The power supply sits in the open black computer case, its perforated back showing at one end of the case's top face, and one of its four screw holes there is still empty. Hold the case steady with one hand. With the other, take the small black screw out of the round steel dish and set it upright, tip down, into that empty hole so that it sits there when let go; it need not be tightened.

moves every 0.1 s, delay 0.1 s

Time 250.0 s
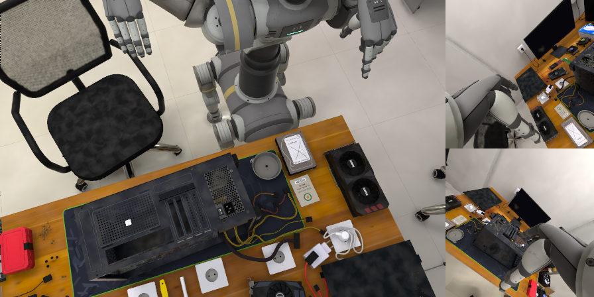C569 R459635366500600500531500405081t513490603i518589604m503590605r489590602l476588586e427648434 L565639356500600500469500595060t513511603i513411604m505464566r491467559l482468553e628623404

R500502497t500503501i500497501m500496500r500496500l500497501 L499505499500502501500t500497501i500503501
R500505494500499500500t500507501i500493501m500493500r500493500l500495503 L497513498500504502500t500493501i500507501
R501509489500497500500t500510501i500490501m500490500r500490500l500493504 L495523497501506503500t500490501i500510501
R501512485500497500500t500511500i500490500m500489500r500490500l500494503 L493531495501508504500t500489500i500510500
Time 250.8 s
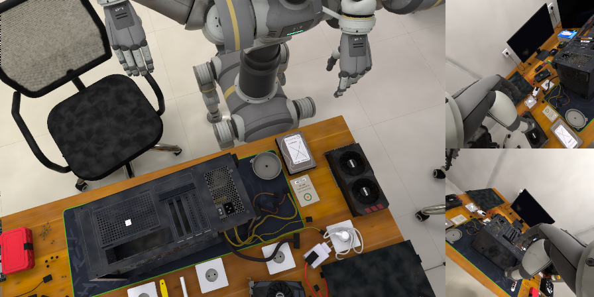C569 R460643355500600500537500407050t513508605i518570606m503571605r490571602l477574592e424652428 L560661353492600503487496599033t513492605i513430605m505464563r492466556l482468550e634634397

R502523472500496500500t500511500i500489500m500489500r500489500l499492499 L490550493501512506500t500490500i500511500
R501524470500496500500t500510500i500489500m500489500r500489500 L489550492501513506500t500492500i500511500
R501523471500496500500t500510500i500494500m500495500r500495500l500495499 L490550492501513506500t500491500i500504500
R502523473500496500500t500503500i500494500m500495500r500495500l500493500 L491550494501513506500t500497500i500504500
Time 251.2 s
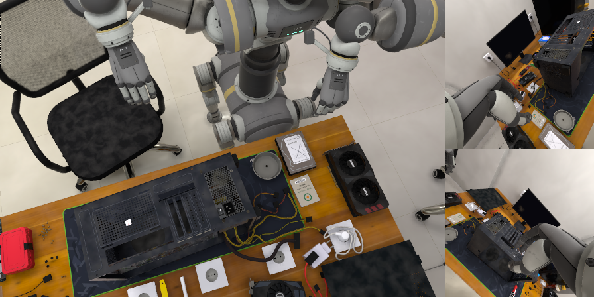C569 R461654342500600500543500410023t513521605i518557606m503557605r490557602l477564592e421655420 L555683349484598506507495600015t513481605i513443605m505464563r492466556l482468550e640647390

R501523472500496500500t500504500m500496500r500496500l500495500 L491551494501513506500t500496500e509537489
R501523471499495500500t500504499i500496499m500498500l500494500 L491551494501514507500t500496499i500505499m500500499e509538492
R501524471499495500500t501515495i500491497m500496498l500496500 L492550494501514507500t501485495i502515495m500500498r500500498l501499498
R502524472500496500500t500501500i500499500m500499500 L493551495501513506500t500499500i500501500m500499500r500500499l501500500
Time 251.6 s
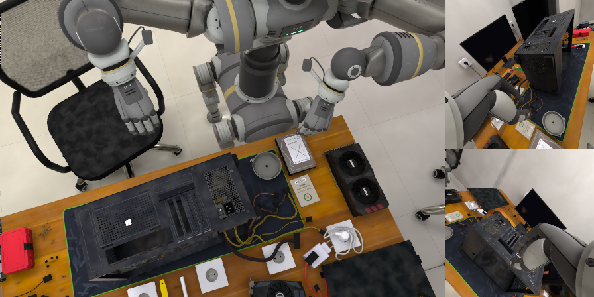C569 R462664330500600500549500413013t513527604i518551605m503553605r490553602l477557592e420660410 L550706347476596512528495596007t513475604i513447605m505464562r492466556l482468550e644664385

R501525474500496500500i500502501 L494551495501513506500t500493498i500505498m500500499r500500499l500500499
R501527475500496500500 L494551495501513506500t499507502i498493502m500500501r500500501l500500501
R501528477500496500500 L495551496501512506500i499495502
R501530480500496500500 L496552496501511505500i499494502e500534501
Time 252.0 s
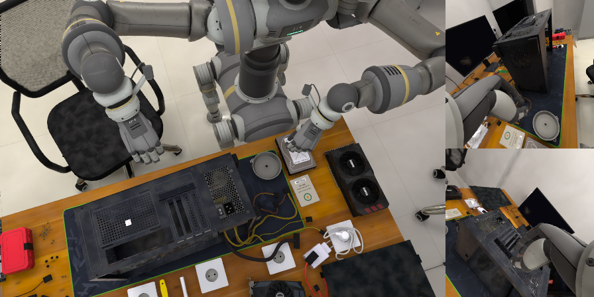C569 R463676318500600500555500416012t513527604i518551605m503552605r490552602l477555592e419665401 L547729345471594519547497588002t513471603i513450604m505463562r492466555l482467550e646683383

R501531484500496500500 L496552497501511505500e498531501
R500531487499497500500 L496551498501511505500
R501530490499497500500 L497551498501509505500
R501527494500497501500 L498550498500508504500
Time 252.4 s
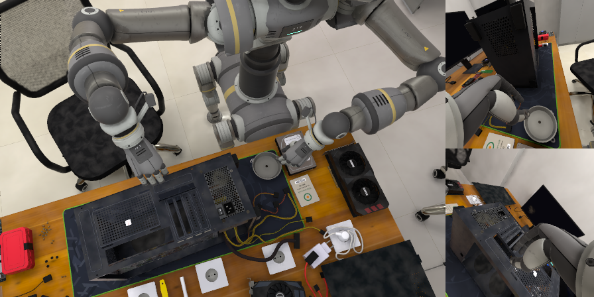C569 R463690311500600500559500419013t513527604i518552605m503552605r490552602l477555592e419669397 L545752344467591526561500579008t512475604i513446605m505463562r492466556l482467550e645698384

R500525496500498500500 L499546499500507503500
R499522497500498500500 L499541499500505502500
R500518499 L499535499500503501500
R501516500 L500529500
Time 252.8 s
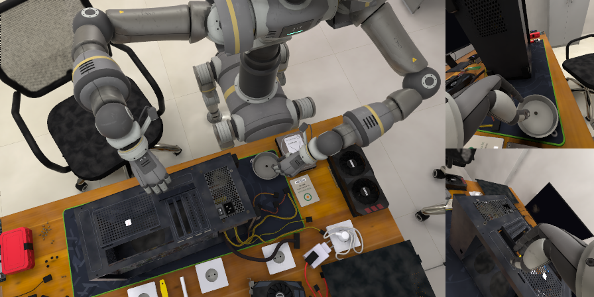C569 R463700309500600500562500422013t513527604i518552605m503552605r490552602l477555592e419670397 L545772343466589529568502573008t512475604i513446605m505463562r492466556l482467550e642711385

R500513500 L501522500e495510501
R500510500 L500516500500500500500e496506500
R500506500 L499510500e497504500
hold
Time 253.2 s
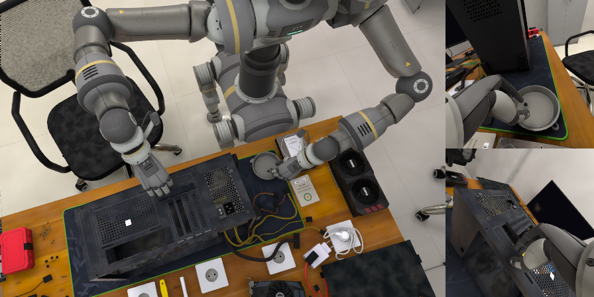C569 R463706309500600500562500422013t513527604i518552605m503552605r490552602l477555592e419670398 L545781343466589530569502572008t512475604i513446605m505463562r492466556l482467550e640716385

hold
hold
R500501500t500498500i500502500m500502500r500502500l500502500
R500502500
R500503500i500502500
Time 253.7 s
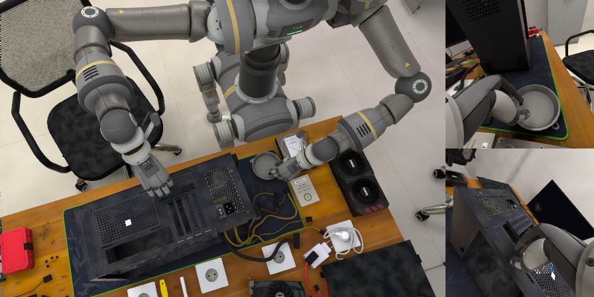C569 R463706309500600500562500422015t512526605i518553605m503553605r490553602l477556592e419670398 L545781343466589530569502572008t512475604i513446605m505463562r492466556l482467550e639717385

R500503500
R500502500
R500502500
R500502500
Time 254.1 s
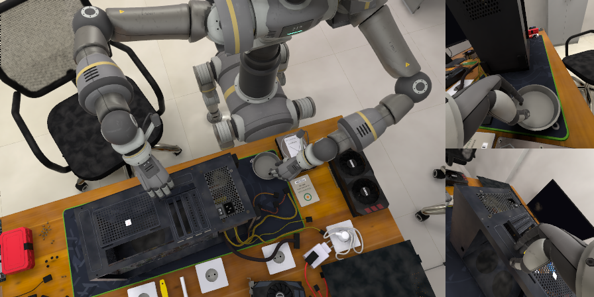C569 R463707309500600500562500422017t512525605i518554606m503554605r490554602l477557592e419670398 L545781343466589530569502572008t512475604i513446605m505463562r492466556l482467550e639717385

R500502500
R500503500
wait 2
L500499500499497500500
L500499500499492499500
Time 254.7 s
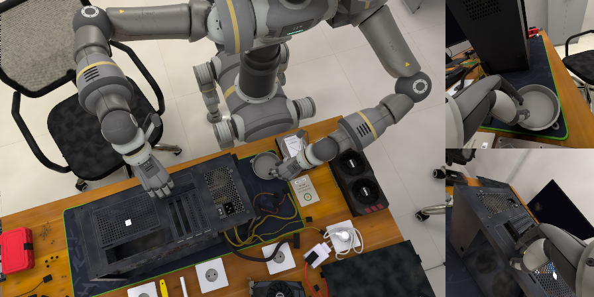C569 R463707309500600500562500422017t512525604i518554605m503554605r490554602l477557592e419670398 L545781343466589529568503573008t512475604i513446605m505463562r492466556l482467550e639717385

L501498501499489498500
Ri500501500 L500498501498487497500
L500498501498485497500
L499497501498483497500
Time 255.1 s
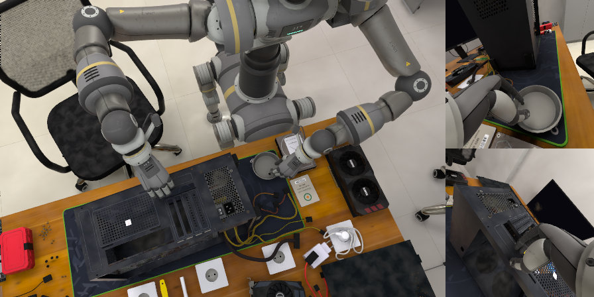C569 R463707309500600500562500422017t512525604i518554605m503554605r490554602l477557592e419670398 L545780344464591522557502582008t512475604i513446605m505463562r492466556l482467550e641719388

Rt501499500 L499497500498482497500
L500497500498481496500
R500503500 L500497500498481496500
L498496501499482497500
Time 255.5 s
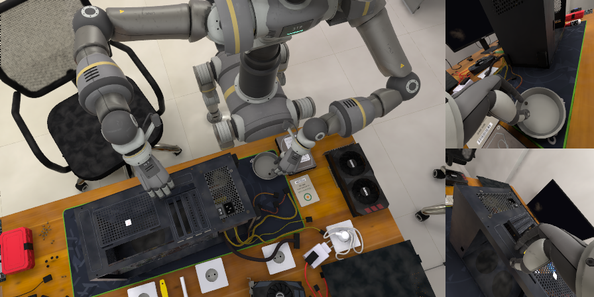C569 R463707309500600500562500422017t512524604i518554605m503554605r490554602l477557592e419670398 L545779344465593508529502596008t512475604i513446605m505463562r492466556l482467550e640730394

L498496501499482497500
L498497501500481496500e486508495
L497497501500481497500e488480473
L497496501500482497500e488463462
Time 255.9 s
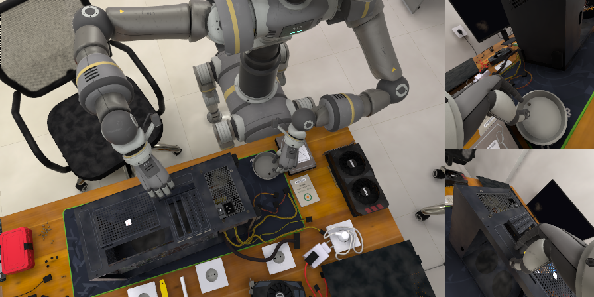C569 R463707309500600500562500422017t513524604i518554605m503554605r490554602l477557592e419670398 L544777344469595498501502600008t512475604i513446605m505463562r492466556l482467550e635736395

L498496501500481497500e483474471
L497497501501481498500e480493483
R500504500t501500501 L497497501501481498500
L497497501501481498500e478507493
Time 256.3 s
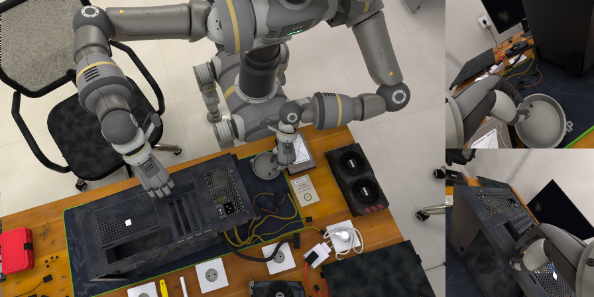C569 R463707309500600499562500422017t513524604i518554605m503554605r490554602l477557592e419670398 L543776344474596490472503596008t512475604i513446605m505463562r492466556l482467550e628726382

L496497502501481499500e477499490
R500503500 L495498501500481499500e476492486
L496500500500482499500e476489485
R500504500 L496501501501482500500e476489486
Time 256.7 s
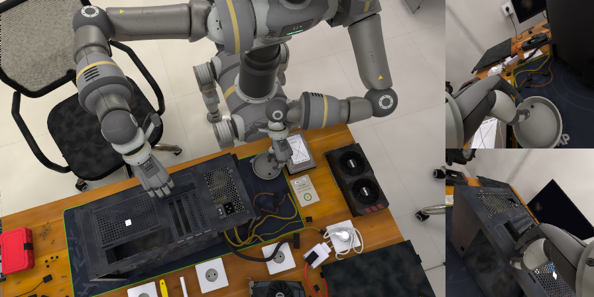C569 R463707309500600500562500422016t513525605i518555605m503554605r490554602l477557592e419670398 L542775344479596483446503584008t512475604i513446605m505463562r492466556l482467550e618726378

L496500501500481500500e476489487
Rt501498500 L496501502500481500500t500499500i500501500e476491490
Ri500499500 L496502501499481501500t500497499i500503499e479504498
L497502501499481501500t501490497i501510497m500500498r500500498l500500498e483520507
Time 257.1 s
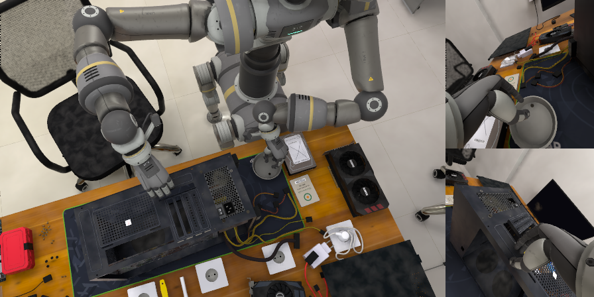C569 R463707309500600500562500422016t513525605i518555605m503554605r490554602l477557592e419670398 L540775345485596478424503565007t512475604i513447605m505463562r492466556l482467550e608721372

L497502501499481501500t501500500i500501500m499500500r501500500l500500499
L497502501498482501500t501495499i501505499m500500499r500500499e481499497
Rt500498500 L497502501498482500500t501491497i502509497m500500498r500500498l500500498e480482489
L498502500498481500500t499503501i499496501m500500501r500500501l500500501e479479489
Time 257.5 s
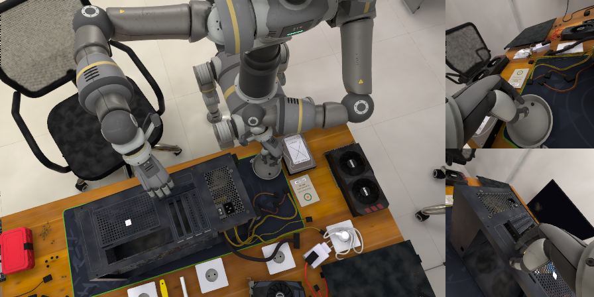C569 R463707309500600500562500422017t513525604i518554605m503554605r490554602l477557592e419670398 L539776345490595472409503540000t513470603i514453604m505463561r492466555l482467549e600726373

L497502501497481501500e480482491
L497502501497482501500m500500502r500500502e481486494
R500504500 L498502500497482501500e482489496
L498502500497481501500e482491497
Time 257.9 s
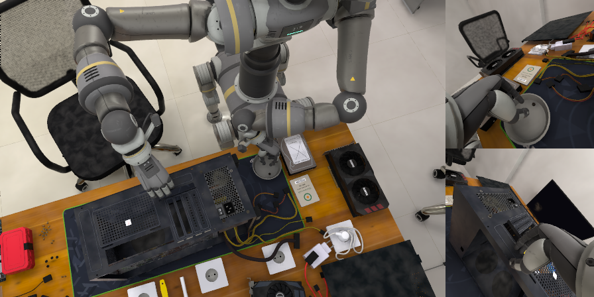C569 R463707309500600499562499422018t513523604i518554605m503554605r490554602l477557592e419670399 L538777345498594466401503512005t512473604i513448605m505463563r492466556l482467550e591718369

L497502501497481500500e482492498
Rt500500501 L497502501496482499500e482494500
L498501500496482499500e484495501
L498501500496483500500e485496501
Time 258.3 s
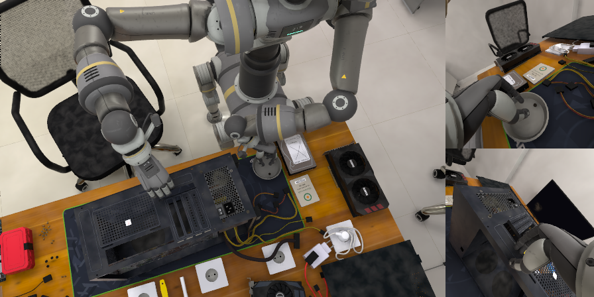C569 R463707309500600499562500422018t513524605i518554605m503554605r490554602l477557592e419670398 L538777346509592461401503483006t512474604i513448605m505463563r492466556l482467550e583715368

L498502500497485499500e487497501
L498502500497487499500
Rt500500499 L499501500498489500500e492499501
L500501500498491500500
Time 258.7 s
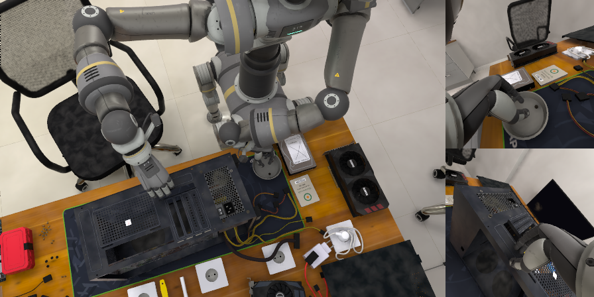C569 R463707309500600500562500422017t513524605i518554605m503554605r490554602l477557592e419670398 L537778346519590460408502462006t512474604i513448605m505463563r492466556l482467550e577714369

Ri500501500
R500505500i500501500 L500501500500499500500
hold
hold
hold
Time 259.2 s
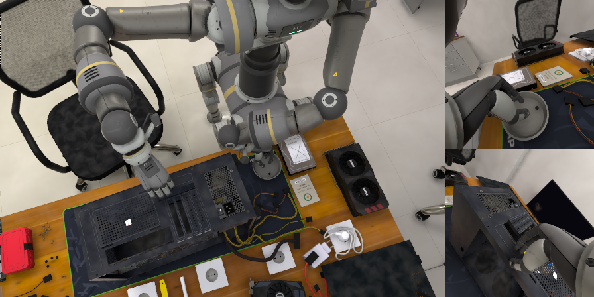C569 R463707309500600499562499422017t513524604i518554605m503554605r490554602l477557592e419670398 L537778346522589460410502456006t512474604i513448605m505463563r492466556l482467550e576714369

hold
Rt501505499i500498500m500499500 L501501496500503500500
Rt501509498i500496499m500498499 L503502492500506499500
Rt501510498m500497499 L505503489500508499500e507503499
Rt499497501i500501500m500501500 L505504488500510500500e511507500
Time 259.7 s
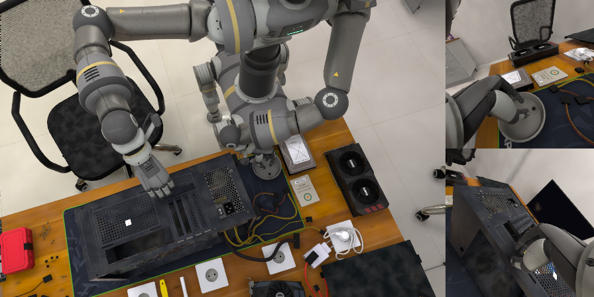C569 R463708309500600499562499422010t513530603i518552605m503553605r490554602l477557592e419670398 L538779343520589459408503462006t512474604i513448605m505463563r492466556l482467550e576713369

Rt499493502i500502501m500502501 L505506491500510500500e510506501
Ri500503502 L504507494500508500500e508505501
Rt500494502m500502501 L502507497500505500500e505507502
Rt500495501i500503501 L501506498e503508502
